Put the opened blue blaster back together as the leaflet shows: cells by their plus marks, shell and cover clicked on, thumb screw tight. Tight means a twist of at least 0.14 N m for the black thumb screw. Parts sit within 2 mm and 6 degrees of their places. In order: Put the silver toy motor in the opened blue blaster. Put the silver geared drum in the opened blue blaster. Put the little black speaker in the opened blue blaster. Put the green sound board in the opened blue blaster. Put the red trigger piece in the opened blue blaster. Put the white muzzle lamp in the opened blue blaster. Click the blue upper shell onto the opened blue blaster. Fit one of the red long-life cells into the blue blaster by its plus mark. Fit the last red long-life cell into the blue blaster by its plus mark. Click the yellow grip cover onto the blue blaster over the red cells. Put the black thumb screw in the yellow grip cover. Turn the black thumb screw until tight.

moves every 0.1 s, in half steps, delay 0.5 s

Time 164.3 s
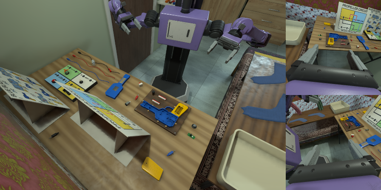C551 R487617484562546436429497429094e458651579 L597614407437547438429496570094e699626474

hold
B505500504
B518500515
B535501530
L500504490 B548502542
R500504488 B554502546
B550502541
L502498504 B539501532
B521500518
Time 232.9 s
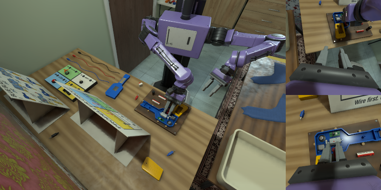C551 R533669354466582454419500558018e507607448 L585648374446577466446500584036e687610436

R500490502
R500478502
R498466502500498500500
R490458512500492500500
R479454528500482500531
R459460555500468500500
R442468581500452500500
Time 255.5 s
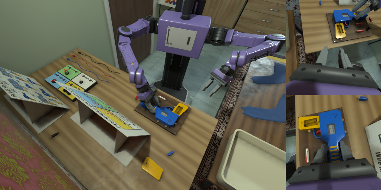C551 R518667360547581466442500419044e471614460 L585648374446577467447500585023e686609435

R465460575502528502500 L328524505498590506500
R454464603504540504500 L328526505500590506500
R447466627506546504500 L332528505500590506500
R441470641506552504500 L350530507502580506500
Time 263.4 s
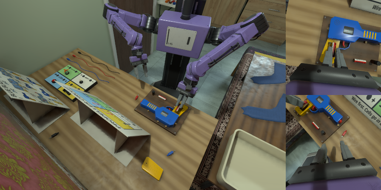C551 R499650405519585452407500464044e446597504 L550663362473588461419501558013e631578419

hold
hold
hold
L500500502500500500514
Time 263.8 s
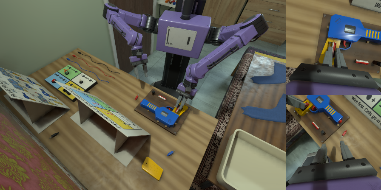C551 R499650405519585452407500464044e446597504 L550666362472588462419500558013e631579418

L500500502500500500504
hold
hold
L500496500
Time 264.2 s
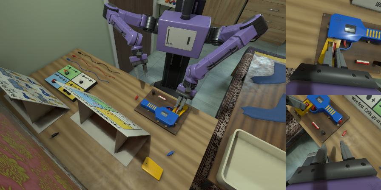C551 R499650405519585452407500464044e446597504 L550667362472588462419500558013e631580418

L500490498
L500484498
L498482498
L498484498
hold
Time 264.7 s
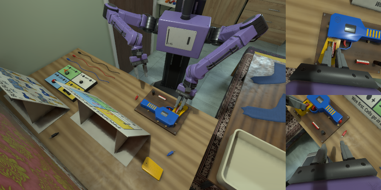C551 R499650405519585452407500464044e446597504 L550667362473588462419500558017e631579418

hold
hold
hold
L500500500500500500483
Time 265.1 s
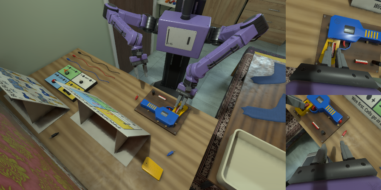C551 R499650405519585452407500464044e446597504 L550664362473588462419500558017e631579419

hold
hold
hold
L500502500
L502506500
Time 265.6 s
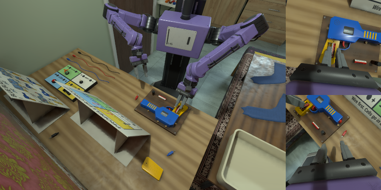C551 R499650405519585452407500464044e446597504 L549664361473588462419500558008e631579419

L502512500
L502518500
L500520500
L500520500
R500500498 L500520500
hold
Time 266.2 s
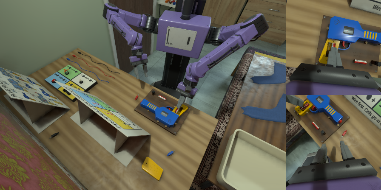C551 R499650405519585452407500464044e446597504 L549664361473588462419500558000e631579419

hold
hold
hold
L500502500
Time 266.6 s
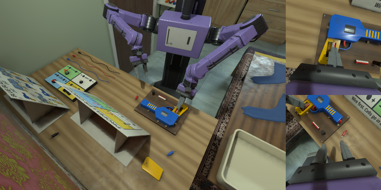C551 R499650405519585452407500464044e446597504 L550667361472588462419500558000e630580418

R502500498500500500478 L500498500
R510502494500496500500 L500488500e498492506
R522504486500490500500 L504476502
R543510471502480500500 L516462504500498500500
R565516457504470502500 L534454507498494500536
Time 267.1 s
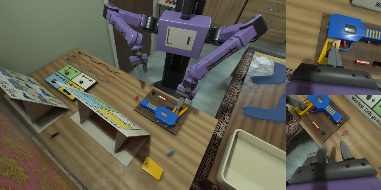C551 R499650405519585451407500464044e446597504 L550667361472588461419500558000e630580418

R593522438504458504500 L566454511496490502500
R611526428506450504500 L598458514494486504500
R622530420504444504500 L630464519494482504500
R624532422504444504500 L653468525494478504500e620472576
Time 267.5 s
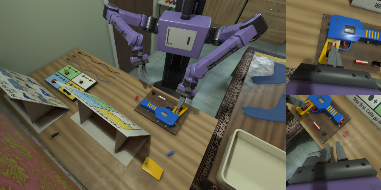C551 R501651403521586453408500460022e447596501 L550664362473588461419500558000e631578419

R611534430504450504500 L667470527492476504500
R591534442502460502500 L667472529492474504500
R561528461500472500500 L645476527494478502500
R536522477500484500500 L614482524496482502500e623558554
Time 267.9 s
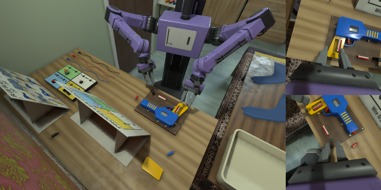C551 R517655393529588462421500439022e455595483 L563657363474586457415500553036e643573426

R518514488498492500500 L590486518496486500500e640628519
R510514492500496500500 L582488514496488500500e648692501
R508510492500496500500 L590488512494486500500
L602484514494484500500
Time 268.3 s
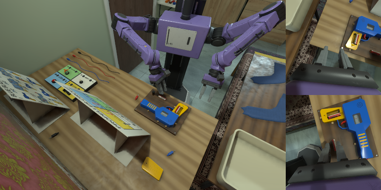C551 R532660383536589472438500421022e467600467 L589652367477584450409500541036e663572440

R500504498 L608482516494482500500
L612482518494480502500e531716545
L616484520494480502500e515662562
L608488518496482500500e511600566
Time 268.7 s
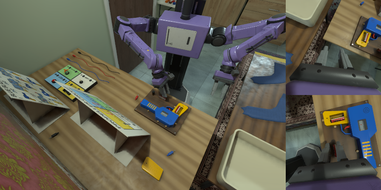C551 R535663381537589474441500419022e469601465 L603650370480582447406500535036e686596442

L590490514496484498500e509554558
L558492509e505522534
Le504506518
hold
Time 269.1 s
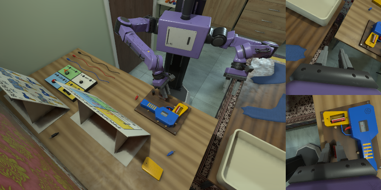C551 R535663380537589474442501419022e469602464 L619647373483580442404499527036e694633448

L504500500
hold
hold
R500506500
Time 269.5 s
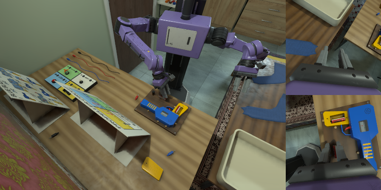C551 R535663381537589474442501419022e469602464 L631645374487579439402500521036e695641456

R500516500
R500530500
R502540498
R500538498
R500532498
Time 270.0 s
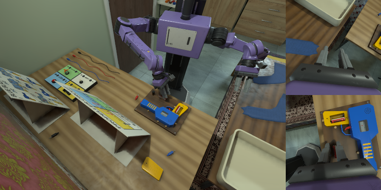C551 R535663381537589474442501419022e469602464 L632645374487579440402500520036e695640456

R500520500
hold
hold
hold
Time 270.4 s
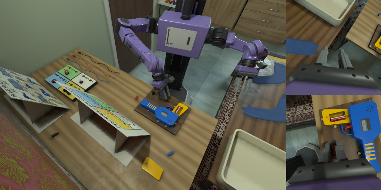C551 R535668380537589474442501419022e469604463 L632645374488579440402500520036e695640456

R500500500498500500489
hold
hold
R500500500500500500496
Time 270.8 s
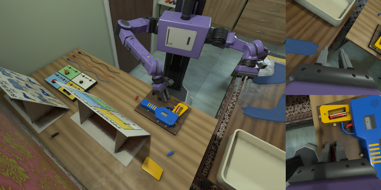C551 R535671380537589474442501419022e469605463 L632645374488579440402500520036e695640456

hold
hold
hold
hold
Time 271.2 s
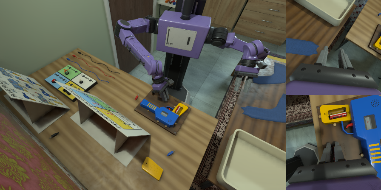C551 R535671380537589473442500419013e469605463 L632645374488579440402500520036e695640456

R500490500
R500478500
R500454500
R500436502
R500432502
R500442502
R500462500
hold
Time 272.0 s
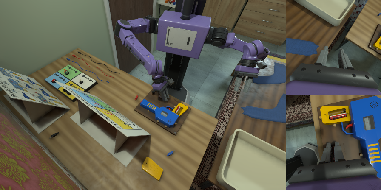C551 R535669380537589474442500419013e469605463 L632645374488579440402500520036e695640456

hold
hold
hold
Re498508498
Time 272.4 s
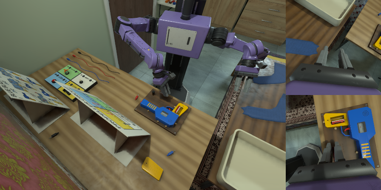C551 R535659380537589473442500419013e469600465 L632645374488579440402500520036e695640456

Re490530496
Re484554492
Re482572490
Re486574490
Re490576492
R500500496500506500500
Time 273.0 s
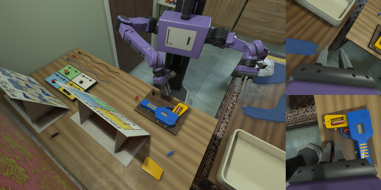C551 R535658380537589474442500419013e469601465 L632645374488579440402500520036e695640456

R506498490498516498500
R514496478496534496500
R521494466492554492500
R527494453488574492500
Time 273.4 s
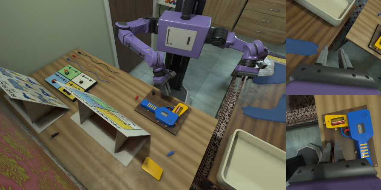C551 R535658380537589474442500418013e467612463 L632645374488579440402500520036e695640456

R533494443486590490500
R537492439482600490500
R537490437480604492500
R533490437478606496500
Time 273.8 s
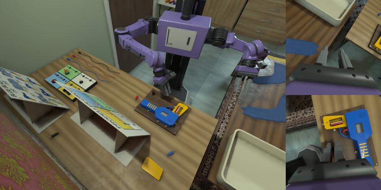C551 R536658378535588469434500425013e467616462 L631645374488579440402500520036e695640456

R531488439478606498500
R529492443478604502500
R527494447478600504500e657492457
R523506458482588506500e655510467
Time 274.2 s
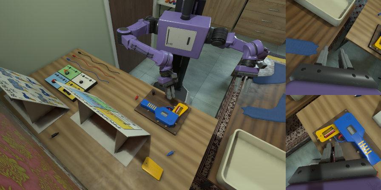C551 R541657370520584449407500464013e474613458 L631645374488579440402500520036e695640456

R519516468486572506500e642524479
R514526482490548506500
R508530490494528504500
R504526498496514502500
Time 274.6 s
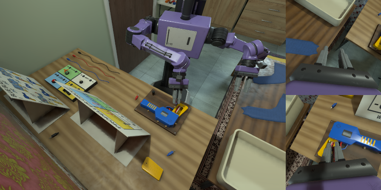C551 R546656360487578439402500520013e495609450 L632645374488579440402500520036e695640456

R500518500
hold
hold
hold
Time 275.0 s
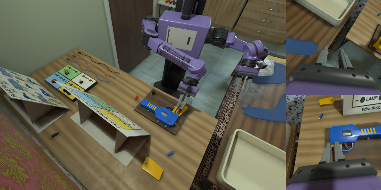C551 R549658355464573442416500554013e511612447 L632646374488579440402500520036e695640456

R500500500
hold
hold
R500500500502500500500
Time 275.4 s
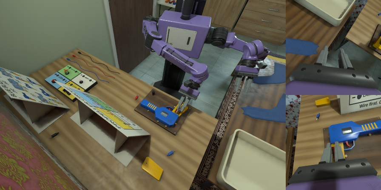C551 R549661354459572443419501559013e515614447 L632645374488579440402500520036e695640456

R500500500504500498500
R500502500508500494500
R500502500510500492500
R498502500514500490500
R500502500514500490500
R500500500512498492500
R500500500508498494500
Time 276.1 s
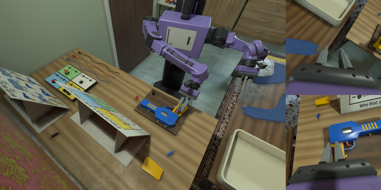C551 R549661354460572444419500559013e515614447 L632645374488579440402500520036e695640456

hold
hold
hold
hold
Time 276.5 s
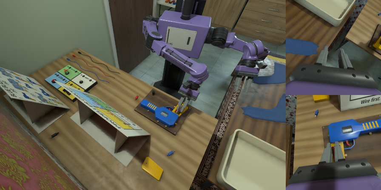C551 R549662354464578450419500559013e516615447 L632645374488579440402500520036e695640456

hold
R500504502
R500508502
R500516502
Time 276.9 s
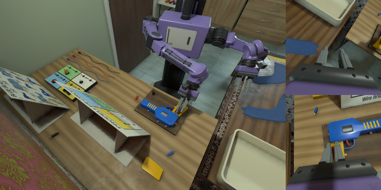C551 R549662354466580451419500558013e516615447 L632645374488579440402500520036e695640456

R500520500
R500522500
R500518500
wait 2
R500502500
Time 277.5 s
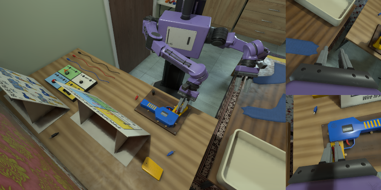C551 R549664354466580451419500558013e516616447 L632645374488579440402500520036e695640456

hold
hold
hold
hold
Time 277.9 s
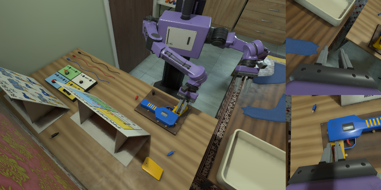C551 R549666354466580451419500558013e516617447 L632645374488579440402500520036e695640456

hold
R500502500
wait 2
R500500500500500500515
R500500500500500500504
hold
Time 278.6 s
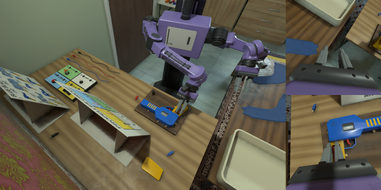C551 R549666354466580451419500558013e516617447 L632645374488579440402500520036e695640456

hold
R498496500
R498490500
R498484498
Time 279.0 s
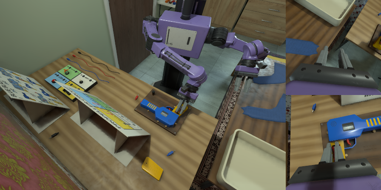C551 R549666354466580451419500558025e516617447 L632645374488579440402500520036e695640456

R500482498
R500484498
hold
hold
hold
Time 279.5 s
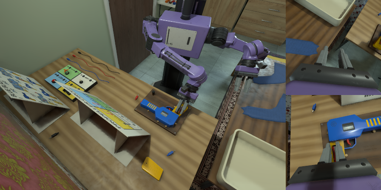C551 R549666354466580451419500558017e516616447 L632645374488579440402500520036e695640456

R500500500500500500483
hold
hold
hold
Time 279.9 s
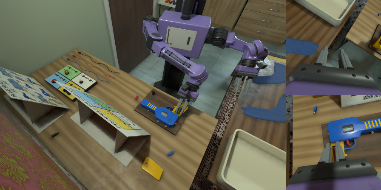C551 R549663354466580451419500558017e516616447 L632645374488579440402500520036e695640456

hold
R498504500
R498508500
R498514500
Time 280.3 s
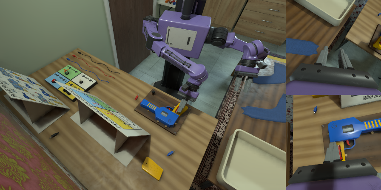C551 R549663354466580451419500558000e517616447 L632645374488579440402500520036e695640456

R500520502
R500520502
R500516502
R500510500
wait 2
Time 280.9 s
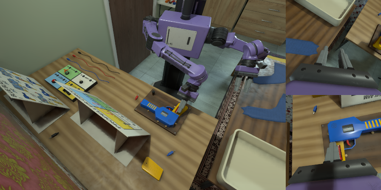C551 R549665354466580451419500558000e516617447 L632645374488579440402500520036e695640456

hold
R500506500
R500500500
R500490500
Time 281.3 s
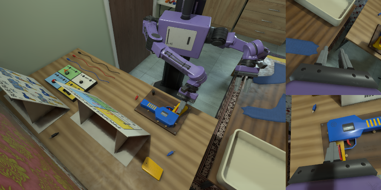C551 R549666354465580451419501558000e516617447 L632645375488579439402500520036e695640456

R498478502
R486464512502500498500
R473456527504500498500
R447460547506498496500
R423466566508498494500
R398474588512496492500
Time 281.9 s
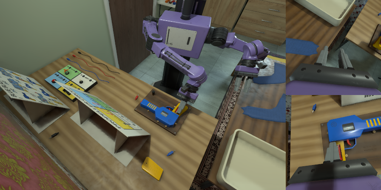C551 R549665354466580451419500558000e516617447 L632645374488579440402500520036e695640456

R380480604514496492500
R370484615516496490500
R366486619518498490500
R366486619518498490500
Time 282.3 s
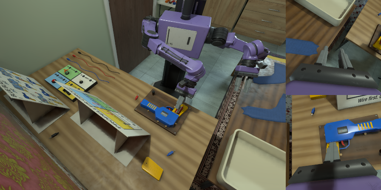C551 R543659360467582453418501557000e504611448 L632645374487579440402500520036e695640456

R366486619518496492500
R366486619514496494500
R364484617512496496500
R364484617506496498500e397514640
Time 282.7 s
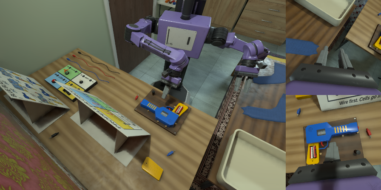C551 R524656376473586458417501555000e478606457 L632645374487579440402500520036e695640456

R364484615500496502500
R364484613494496506500
R362482611488498508500
R362480611486498510500
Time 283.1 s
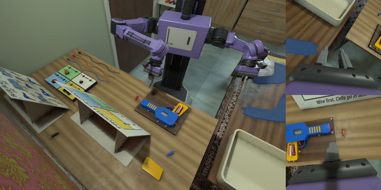C551 R505654393477590463416501554000e461605470 L632645374487579440402500520036e695640456

R362482611484498510500
R362482613484496510500
R366482609484496510500
R376484600486496510500
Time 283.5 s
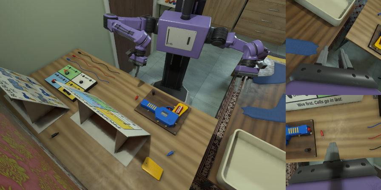C551 R481651413477589461414501551000e443609501 L632645374487579440402500520036e695640456

R392486588488498510500
R415490568492498508500
R441492549494500506500
R465496527
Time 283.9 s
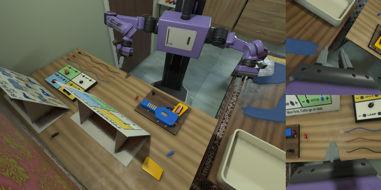C551 R462648428474584453413501550000e440615524 L632645374487579440402500520036e695640456

hold
R494500504500500500500
hold
hold
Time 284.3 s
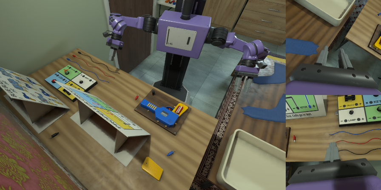C551 R445646443471579447412500548000e447628550 L632645374487579440402500520036e695640456

hold
B503500497
B513500487
R500500498 B527499471
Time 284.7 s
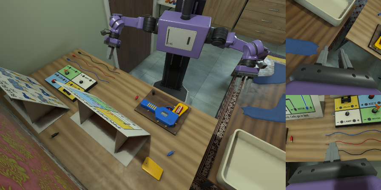C551 R443645444470579446412500548000e448629553 L632645374488579440402500520036e695640456

R498502496 L496504494 B542498450
R494504496 B553496434
L492500496 B562495427
R496502502 B567494423
B568494424
